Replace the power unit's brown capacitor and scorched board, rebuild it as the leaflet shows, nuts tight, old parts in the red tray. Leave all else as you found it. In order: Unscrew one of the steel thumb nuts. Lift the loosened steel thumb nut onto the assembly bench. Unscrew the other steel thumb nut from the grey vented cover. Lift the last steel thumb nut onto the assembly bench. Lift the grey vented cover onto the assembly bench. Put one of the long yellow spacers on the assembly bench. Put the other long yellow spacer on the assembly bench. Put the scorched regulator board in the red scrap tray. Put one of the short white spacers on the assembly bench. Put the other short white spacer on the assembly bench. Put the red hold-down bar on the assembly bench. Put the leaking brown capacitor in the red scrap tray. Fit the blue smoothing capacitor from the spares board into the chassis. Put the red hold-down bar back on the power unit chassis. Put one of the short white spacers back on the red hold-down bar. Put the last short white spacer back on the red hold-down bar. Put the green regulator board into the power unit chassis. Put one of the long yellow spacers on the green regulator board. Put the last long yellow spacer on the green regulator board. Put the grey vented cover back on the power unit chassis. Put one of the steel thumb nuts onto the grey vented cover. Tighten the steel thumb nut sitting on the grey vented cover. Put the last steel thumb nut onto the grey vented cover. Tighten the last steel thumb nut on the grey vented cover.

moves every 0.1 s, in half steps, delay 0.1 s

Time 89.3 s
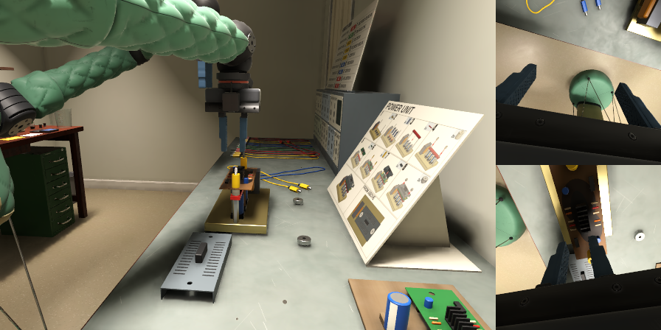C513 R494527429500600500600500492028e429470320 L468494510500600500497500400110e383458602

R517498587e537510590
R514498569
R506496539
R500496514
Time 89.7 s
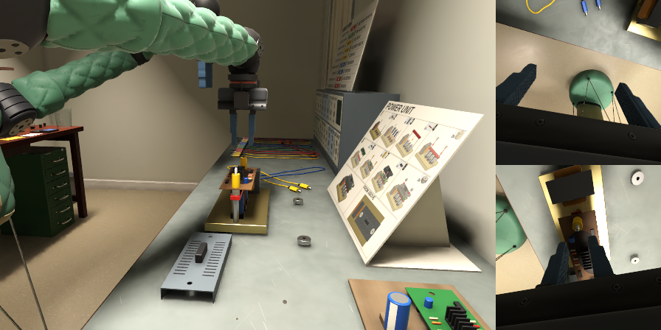C513 R498527449500600500600500492028e436470338 L468494510500600500497500400110e384458602

hold
hold
R498518498
R498540498
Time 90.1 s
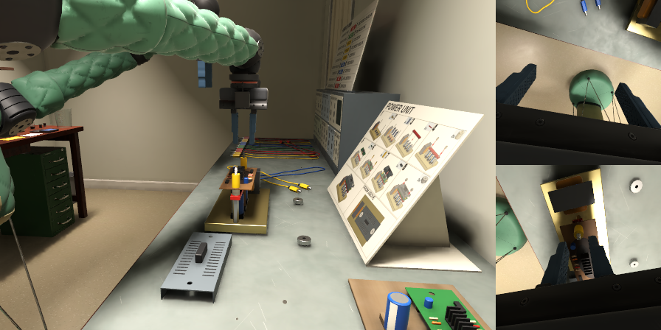C513 R498527450500600500600500492028e436470339 L468494510500600500497500400110e384458602

R498552498
R498548498
R496536497
R496522497
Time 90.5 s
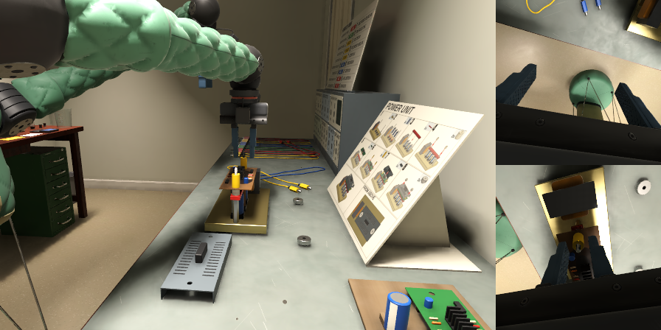C513 R498537450500600500600500492028e438475338 L468494510500600500497500400110e384458602

hold
R498500498
R498498498500500500472
R498498498
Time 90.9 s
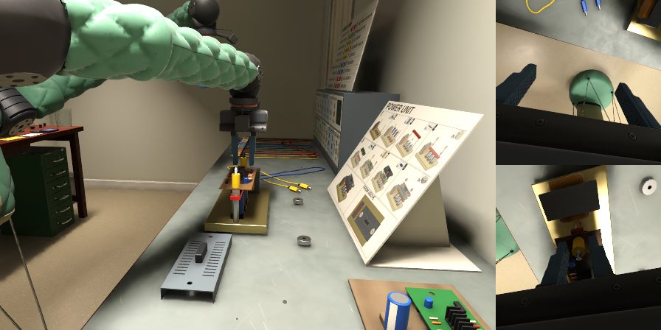C513 R498540450500600500600500492028e438476338 L468494510500600500497500400110e383458602

hold
hold
hold
hold
R498470500
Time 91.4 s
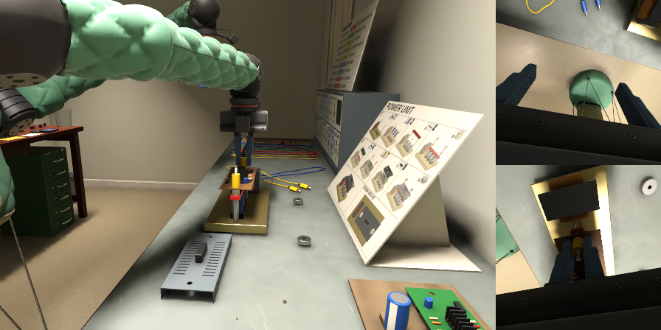C513 R498540450500600500600500492015e438476338 L468494510500600500497500400110e384458602

R498442500
R498418498e495466518
R503412496
R535426493
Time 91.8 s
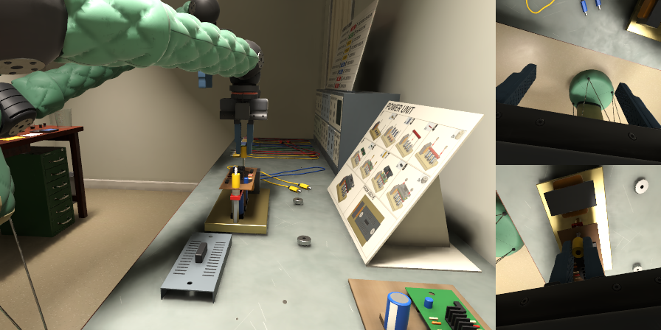C513 R498531450500600500600500492015e437472338 L468494510500600500497500400110e383458602

R570456488
R593482485
R598496482
R593514483
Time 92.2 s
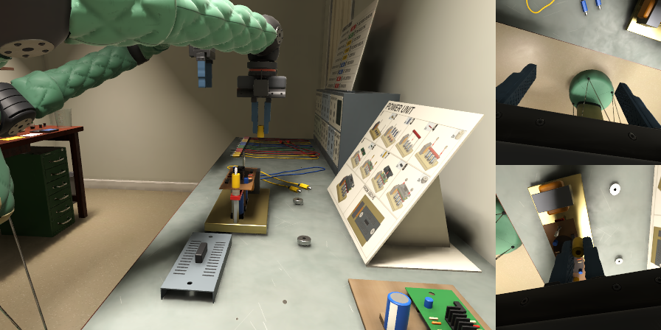C513 R511520448499600501600501492015e438469344 L468494510500600500497500400110e384458602

R585532484
R567558488
R548578489
R525592494e518554527
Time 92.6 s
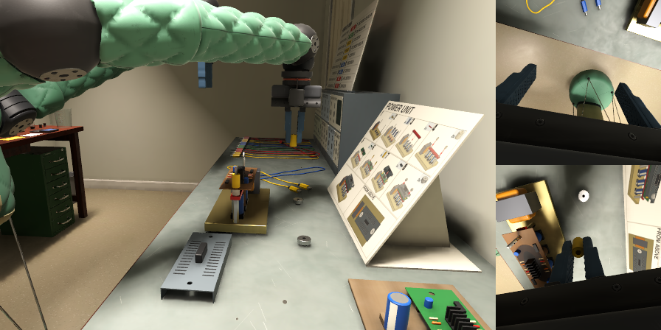C513 R530529445499600500600501492015e443478353 L468494510500600500497500400110e384458602

R511598496
R500598498
R496594497
R496586497
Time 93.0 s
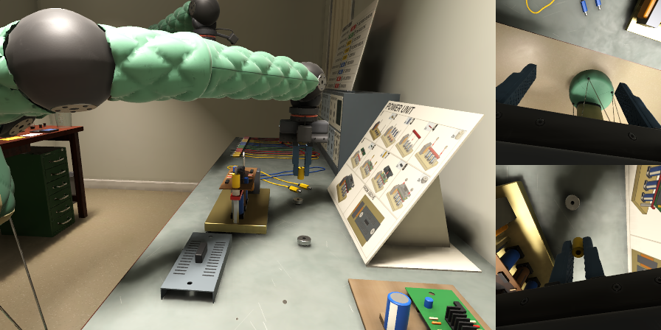C513 R533550445500600500600500492015e445488353 L468494510500600500497500400110e383458602

R498566498
R498542498
R498522500
R498510498
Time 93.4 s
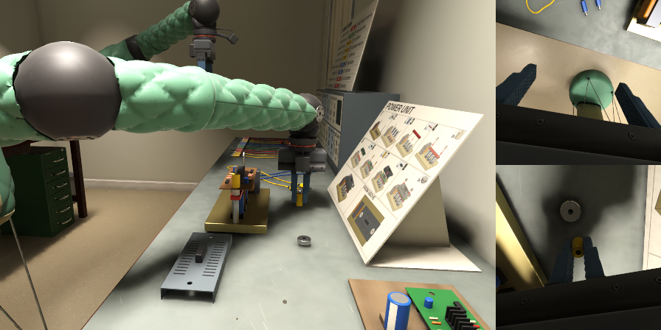C513 R533563445500600500600500492015e445493353 L468494510500600500497500400110e383458602

R498510498
R498506498
hold
hold
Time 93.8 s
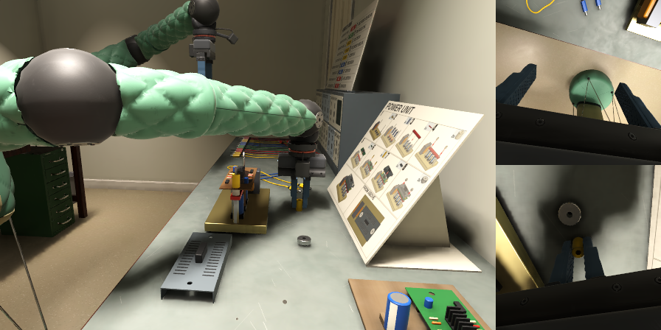C513 R533565445500600500600500492015e446495353 L468494510500600500497500400110e383458602

R496498497500500500515
hold
hold
hold
hold
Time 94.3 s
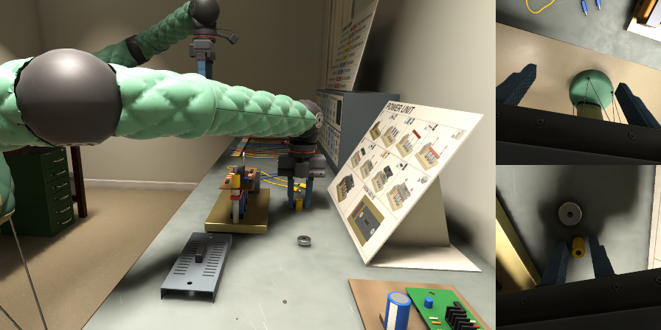C513 R533566445500600500600500492030e446495353 L468494510500600500497500400110e383458602

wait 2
R498468500
R498436498
R498408498
R496398497
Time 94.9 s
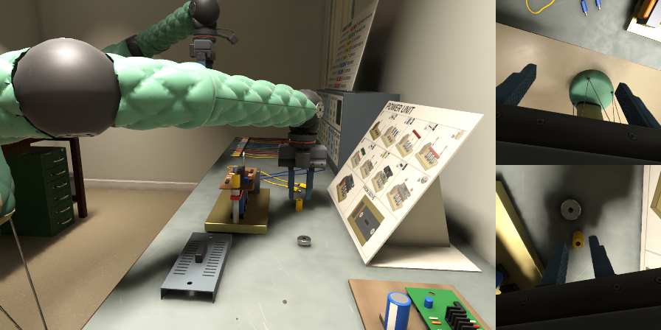C513 R533557445500600500600500492030e445492353 L468494510500600500497500400110e383458602

R491394493e494456515
R482398485
R466408471
R450422456
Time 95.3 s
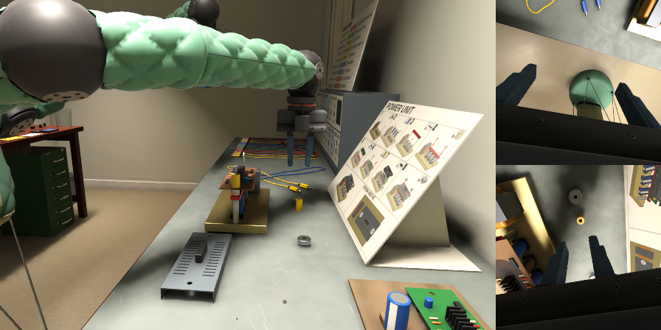C513 R531536443500600500600500492030e443481351 L468494510500600500497500400110e383458602

R434444442
R425464434
R421486432
R419494429
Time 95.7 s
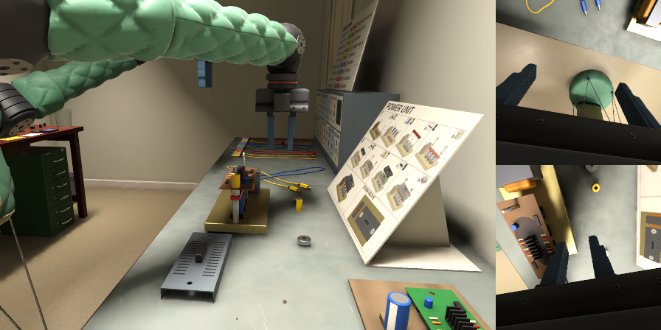C513 R517526431501600500600499492030e437473335 L468494510500600500497500400110e384458602

R419500429e467496422
R419500431e463498422
R428498441
R443500451
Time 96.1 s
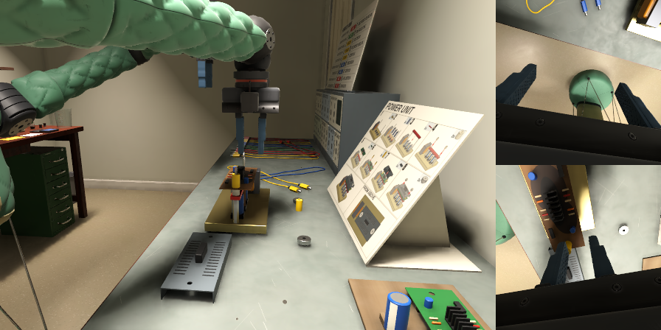C513 R501526417501600500600499492030e427471315 L468494510500600500497500400110e383458602

R466500471
hold
R498500500
hold
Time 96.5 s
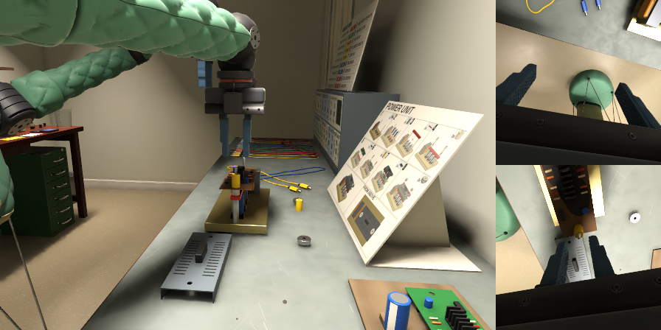C513 R495526412500600500600500492030e423471307 L468494510500600500497500400110e383458602

hold
hold
R497496495
hold
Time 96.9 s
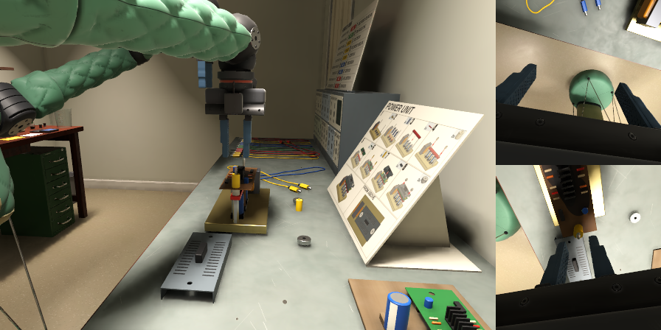C513 R495526412500600500600500492030e423471307 L468494510500600500497500400110e383458602

hold
hold
R498518498
R498540498
R498554498498502500500
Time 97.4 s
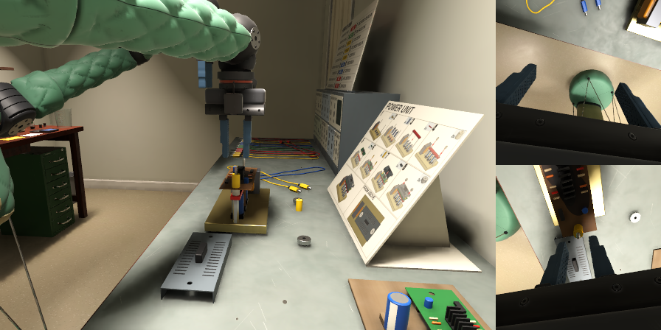C513 R495527412500600500600500492030e423472307 L468494510500600500497500400110e383458602

R498550498
R496536499500500500500
R496524499
hold
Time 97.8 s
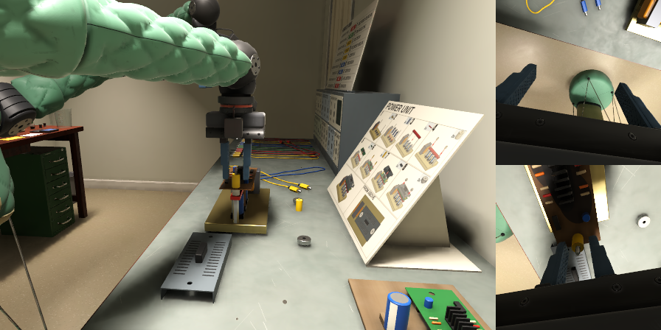C513 R495538412500600499600500491030e425477307 L468494510500600500497500400110e383458602

R498500498
R498496498500500498470
hold
R498498498500500500500
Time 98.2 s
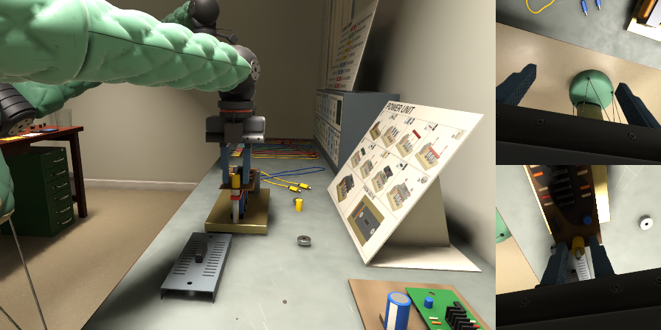C513 R495540412500600500600500491030e425478306 L468494510500600500497500400110e383458602

hold
hold
hold
R498472498
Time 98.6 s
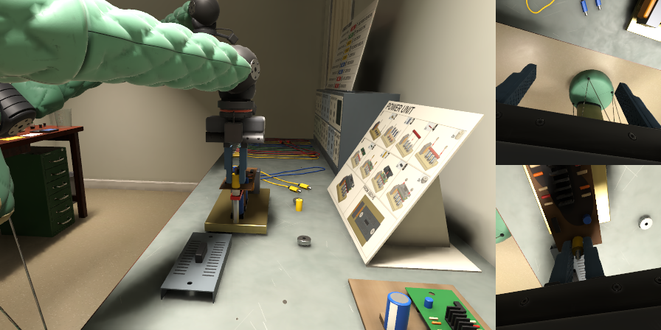C513 R495540412500600500600500491015e425478306 L468494510500600500497500400110e383458602

R498444498e500478512
R496416499e498468514
R502410498e499466518
R537426497
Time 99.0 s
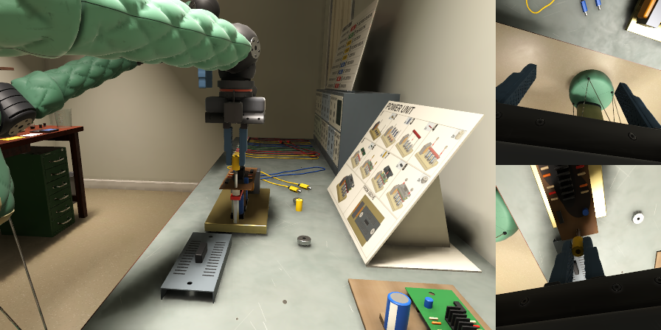C513 R495525412500600500600500491015e423471307 L468494510500600500497500400110e383458602

R571456496
R594482496
R598498496
R594514496e539522564
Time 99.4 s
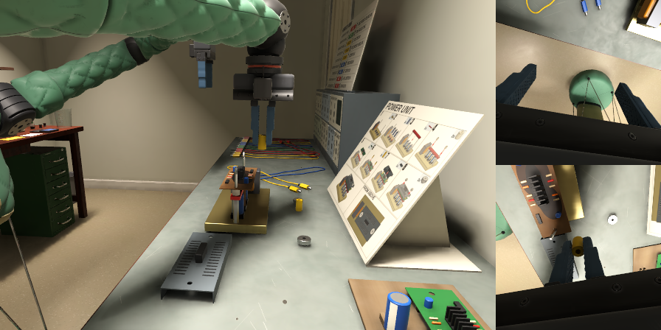C513 R511520411499600500600501491015e427470314 L468494510500600500497500400110e384458602

R588532495e539528564
R569556496
R549580497
R525594496
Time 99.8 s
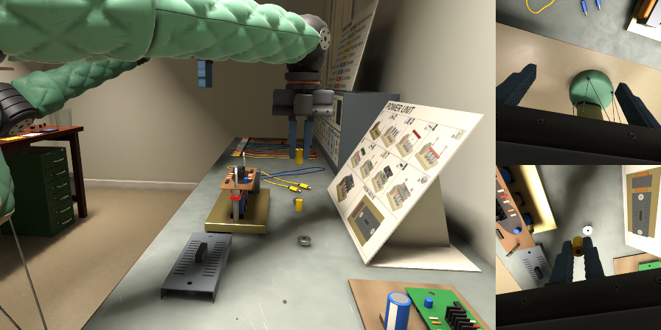C513 R528531411500600499600500491015e434477326 L468494510500600500497500400110e383458602

R510600498
R500598498
R498596498
R496584499
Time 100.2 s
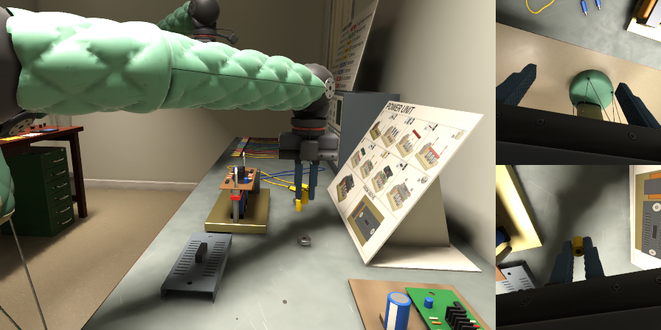C513 R530553411500600499600500491015e437488325 L468494510500600500497500400110e383458602

R498566500e512540514
R498540498e508524513
R498522498
R496512497
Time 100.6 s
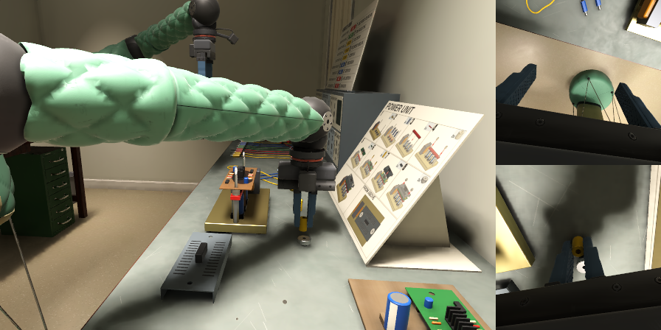C513 R530563411500600499600500491015e437492325 L468494510500600500497500400110e383458602

R496510499
R498506498
hold
hold
hold
